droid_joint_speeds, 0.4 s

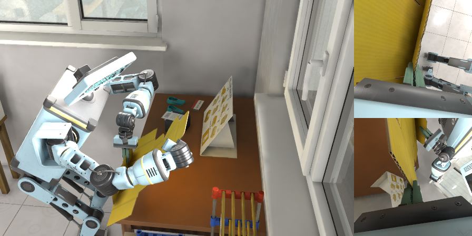R joints 125 45 -65 59 141 -104 -34, 574 -268 283, -23 85 -47, -84 7 54, 3. L joints 136 4 -97 116 93 -64 17, 331 -102 61, -2 -26 -96, -100 8 0, 3. Torso joints 298. Base. Camera 670 -1514 1253, -5 83 -55, 100 6 -1

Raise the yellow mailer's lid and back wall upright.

[0.00, 0.07, 0.00, 0.13, -0.15, 0.19, -0.37, 1.00, -0.05, 0.03, 0.01, -0.25, 0.08, -0.05, -0.30, 1.00, 0.002, 0.000, 0.000, 0.000]
